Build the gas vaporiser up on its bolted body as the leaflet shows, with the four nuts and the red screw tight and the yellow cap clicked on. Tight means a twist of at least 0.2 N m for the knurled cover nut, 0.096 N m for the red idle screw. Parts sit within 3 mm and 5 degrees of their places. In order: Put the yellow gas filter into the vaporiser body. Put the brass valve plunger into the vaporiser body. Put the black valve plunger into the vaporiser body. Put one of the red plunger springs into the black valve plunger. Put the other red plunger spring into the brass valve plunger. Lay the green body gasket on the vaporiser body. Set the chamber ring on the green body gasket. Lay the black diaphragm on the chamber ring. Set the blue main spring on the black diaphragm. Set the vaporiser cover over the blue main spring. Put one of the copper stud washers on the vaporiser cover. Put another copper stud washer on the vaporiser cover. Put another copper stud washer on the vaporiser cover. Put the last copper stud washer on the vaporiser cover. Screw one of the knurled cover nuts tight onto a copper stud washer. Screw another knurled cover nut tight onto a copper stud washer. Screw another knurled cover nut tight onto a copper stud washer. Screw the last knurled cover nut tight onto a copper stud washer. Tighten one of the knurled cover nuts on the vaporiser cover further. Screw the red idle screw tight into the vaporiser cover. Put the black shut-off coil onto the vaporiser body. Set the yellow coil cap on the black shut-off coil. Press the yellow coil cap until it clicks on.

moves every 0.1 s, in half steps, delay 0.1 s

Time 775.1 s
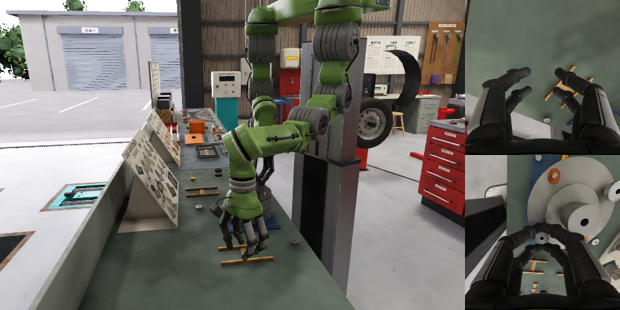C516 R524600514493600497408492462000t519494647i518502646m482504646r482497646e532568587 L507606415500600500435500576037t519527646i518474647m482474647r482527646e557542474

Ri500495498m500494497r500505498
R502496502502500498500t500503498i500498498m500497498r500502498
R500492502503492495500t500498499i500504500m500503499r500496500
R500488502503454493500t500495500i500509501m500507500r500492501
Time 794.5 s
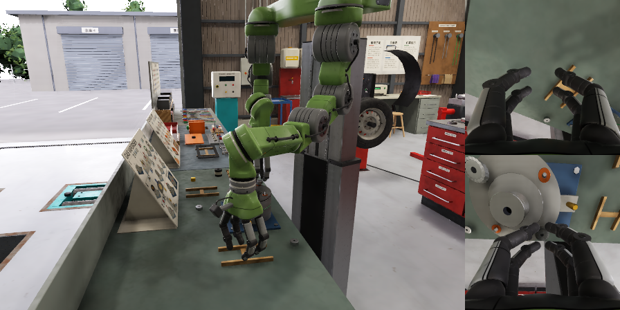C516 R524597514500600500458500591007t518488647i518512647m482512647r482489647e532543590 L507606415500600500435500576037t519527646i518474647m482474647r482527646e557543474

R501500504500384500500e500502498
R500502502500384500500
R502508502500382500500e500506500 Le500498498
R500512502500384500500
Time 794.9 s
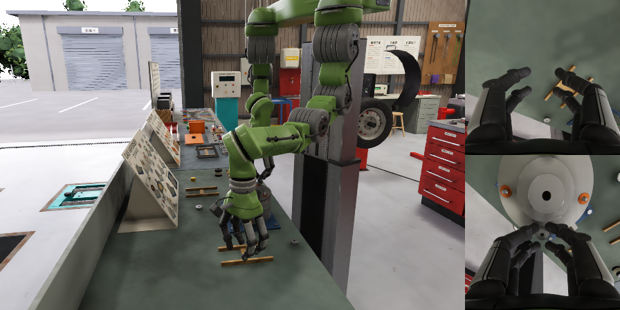C516 R524598514500600500408500540007t518488647i518512647m482512647r482489647e532543590 L507606415500600500435500576037t519527646i518474647m482474647r482527646e557543474

R500514502500384500500
R500512502500402500500
R502506502498442500500
Ri500502500
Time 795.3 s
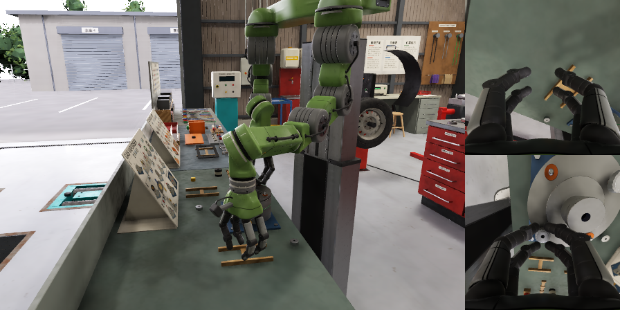C516 R524600514500600500407500464005t518488647i518510646m482512647r482489647e532542591 L507606415500600500435500576037t519527646i518474647m482474647r482527646e557543474

R500502498
Ri500502500
hold
Ri500503501
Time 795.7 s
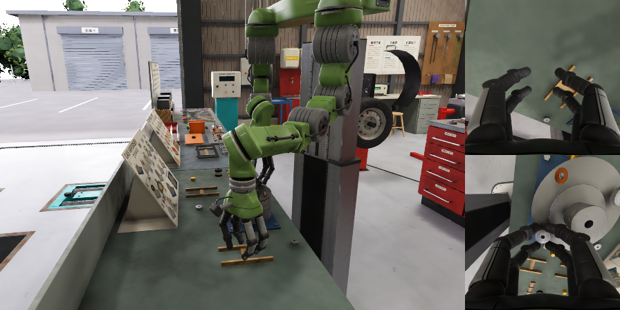C516 R524600514499600499410499455005t518488647i518509646m482512647r482489647e532542591 L507606415500600500435500576037t519527646i518474647m482474647r482527646e557543474

Rt500505500i500502501m500495500r500505500
Rt500506500m500494500
Rt500506500i500501500m500494500r500505500
Rt500503498i500496498m500496498r500503498
Rt500507495i500489495m500490494r500510494
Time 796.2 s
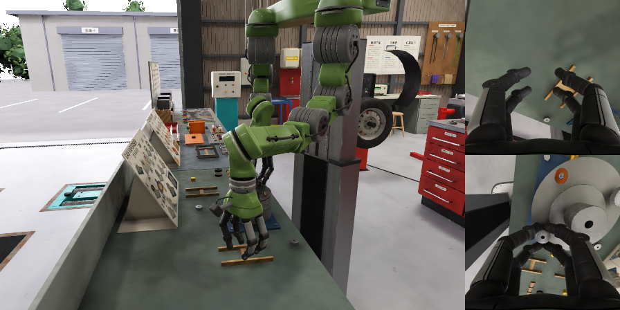C516 R525600514499600499410499455001t518492648i518509647m482507647r482493647e532542591 L507606415500600500435500576037t519527646i518474647m482474647r482527646e557543474

Rt500512493i500483492m500483490r500517491
R500500502502518498500t500514493i500481491m500481490r500519490
R500500502502560498500t500513494
R500500502502600500500r500518491
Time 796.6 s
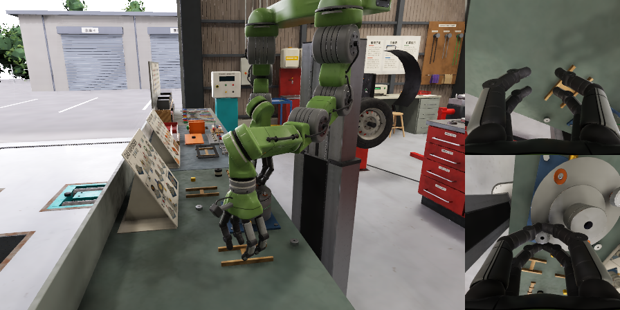C516 R524601514500600499409500459000t519494646i518505645m482505646r482494645e532543591 L507606415500600500435500576037t519527646i518474647m482474647r482527646e557543474

R500500502500616500500t500511495i500485493m500484492r500516492
R502500502500618500500t500513494i500484492m500482491r500518491
R502498502500618500500
R500498502500618500500
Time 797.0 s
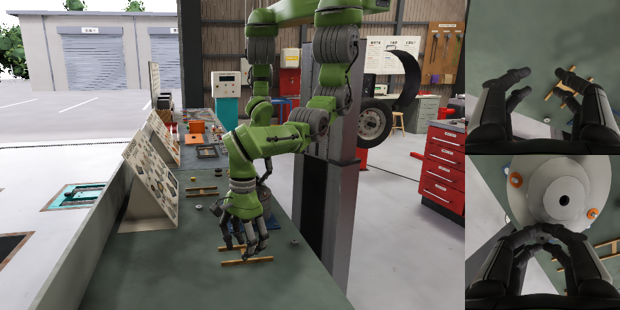C516 R524601514500600500406500533000t519494646i518505645m482506646r482495645e532546590 L507606415500600500435500576037t519527646i518474647m482474647r482527646e557543474

R500500502500618500500
R500500502500620500500
R500498502500618500500
R500500502500618500500
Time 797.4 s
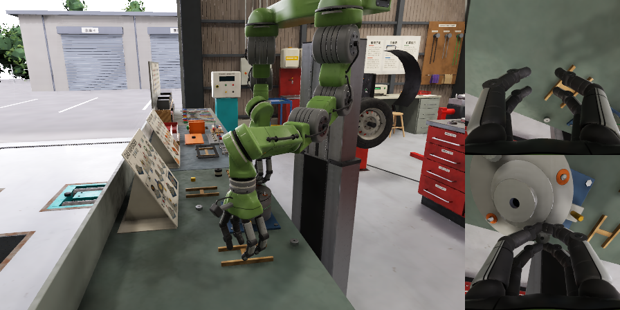C516 R524601514500600500472500596000t519495646i518505645m482506646r482495645e532551590 L507606415500600500435500576037t519527646i518474647m482474647r482527646e557543474

R500500502500618500500
R500498502502620500500i500483491
R500498502502618500500
R500500502500618500500
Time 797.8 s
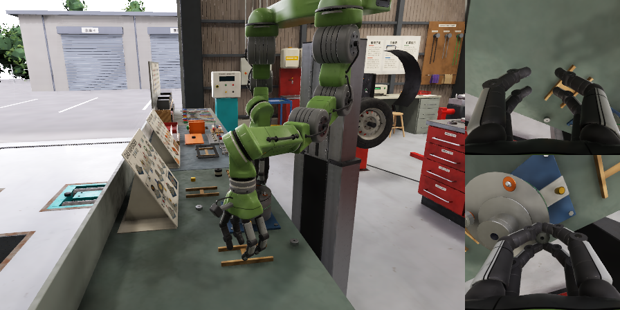C516 R525601514500600500544500590000t519495646i518505645m482506646r482495645e532554589 L507606415500600500435500576037t519527646i518474647m482474647r482527646e557543474

R500500502500618502500m500481490
R500500502500618500500
R500498502500618500500e499508496
R500498502500618500500
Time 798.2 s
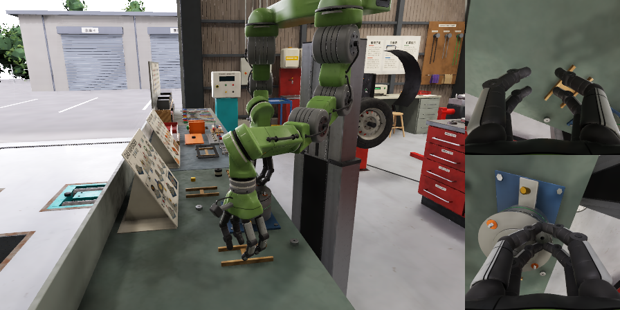C516 R525601514500600500596500528000t519495646i518505645m482506646r482495645e532558588 L507606415500600500435500576037t519527646i518474647m482474647r482527646e557543474

R500500502500618500500
R501500504500618500500
R501498504500620500500
R500498502500620500500e499506496
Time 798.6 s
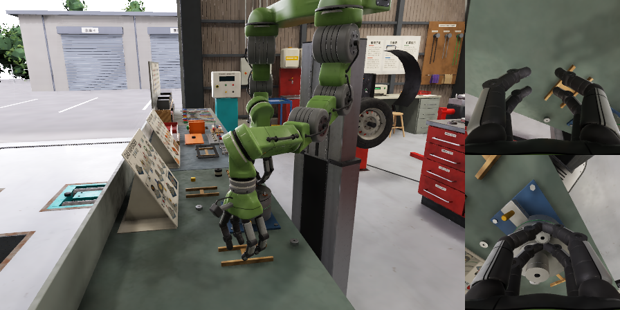C516 R524601514500600500585500447000t519495646i518505645m482506646r482495645e532561587 L507606415500600500435500576037t519527646i518474647m482474647r482527646e557543474

R500498502500618500500
R500498502500616500500e500500498
R500500502500618500500e500500498
R500498502500618500500e500498500
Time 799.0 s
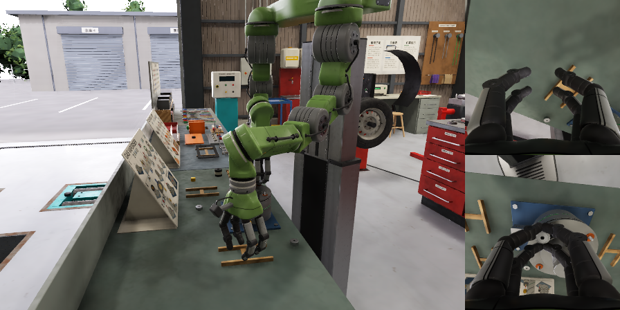C516 R524601514500600500517500401000t519495646i518505645m482506646r482495645e532562587 L507606415500600500435500576037t519527646i518474647m482474647r482527646e557542474

R500498502498620500500
R500500502498620500500
R500500502500618500500
R501498504500600500500
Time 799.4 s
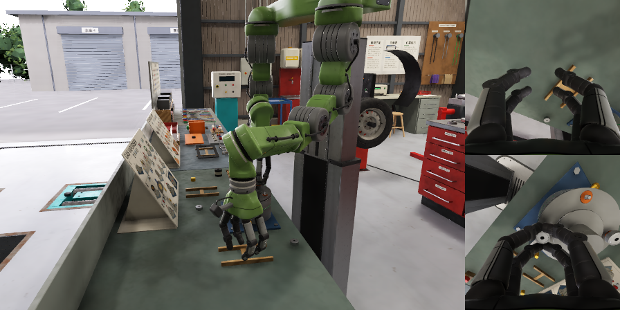C516 R524601514500600500437500422000t519495646i518505645m482506646r482495645e532563587 L507606415500600500435500576037t519527646i518474647m482474647r482527646e557542474

R501498504500558500500
R500500502500520500500
Rt499509495i500488494m500486493r500513494
hold
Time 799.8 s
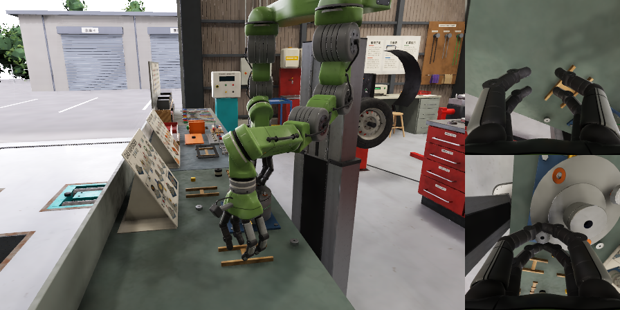C516 R524601514500600500409500459000t519495646i518505645m482506646r482495645e532565586 L507606415500600500435500576037t519527646i518474647m482474647r482527646e557542474

Rt500511495i500486493m500484492r500515493
Rt500509496i500489495m500487494r500512494
hold
R500498502r500513494
R500494502t500506497i500493497m500491496r500508496
R500492502500490500500t500499499i500501500m500500499r500499499
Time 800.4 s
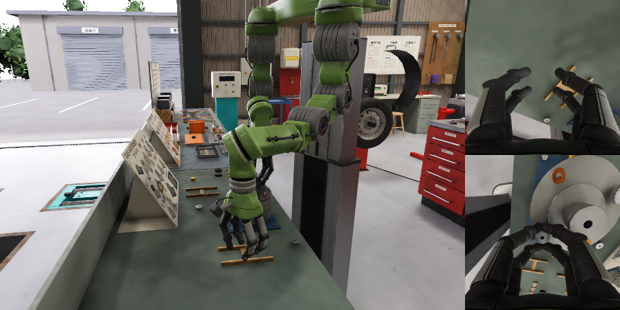C516 R524600514500600500409500459000t519494646i518505645m482506646r482495646e532565586 L507606415500600500435500576037t519527646i518474647m482474647r482527646e557542474

R500488502500448500500t500495500i500506501m500505500r500494501
R503486504500404500500e501474504
R503488504500380500500m500504501r500496501e502464508
R503490504500376500500e502466508
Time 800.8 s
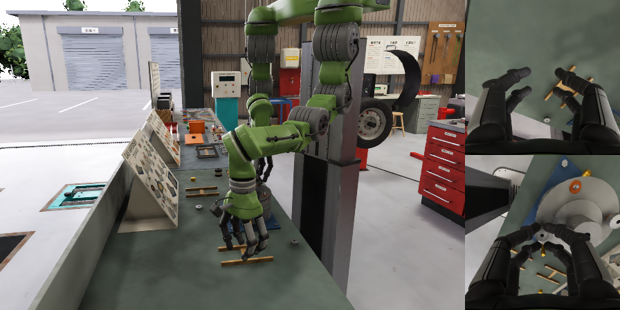C516 R524598514500600500436500423005t519490646i518510646m482510646r482490646e532562586 L507606415500600500435500576037t519527646i518474647m482474647r482527646e557542474

R501494504500378500500r500499500e501474506
R500498502500378500500
R500500502500378500500
R500498502500378500500
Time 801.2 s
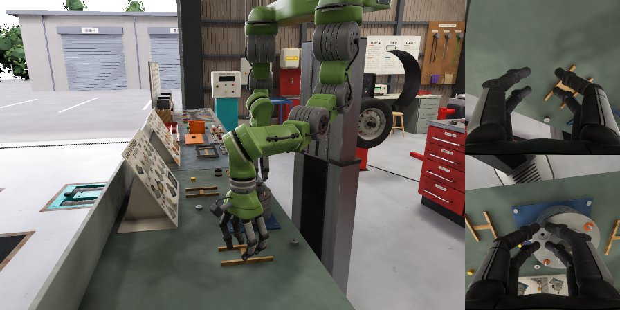C516 R524598514500600500519500402006t519489646i518511647m482511647r482488647e532556588 L507606415500600500435500576037t519527646i518474647m482474647r482527646e557542474

R500498502500378500500
R500502502500376500500
R501506504500376500500e501478506
R501512504500376500500
